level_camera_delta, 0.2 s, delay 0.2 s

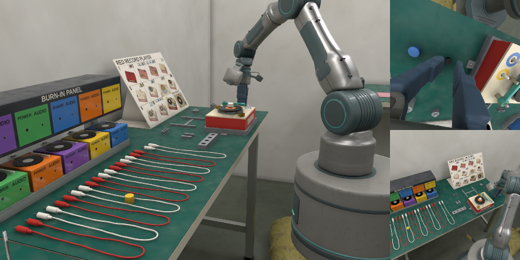R 197 340 1476, -6 98 -18, -34 -19 -92, 24. Base. Camera 382, 0 29 96, 100 1 0

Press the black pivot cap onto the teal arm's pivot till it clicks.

R501524501500500500504 B500500500
